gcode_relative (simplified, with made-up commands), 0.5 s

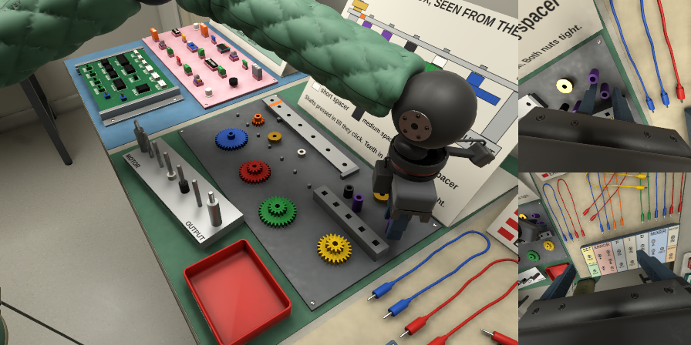R 658 -479 283, 0 0 -100, 0 -100 0, 110. L 760 -227 25, 0 1 -100, -65 -76 0, 28. Camera 421 -437 485, 34 63 -70, 86 -51 -4

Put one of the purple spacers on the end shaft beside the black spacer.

T1 G91 G1 X0.5 Y-0.1 Z-0.4
T2 G91 G1 X0.3 Y0.0 Z9.1 A0.0 B0.0 C0.0 S0.0
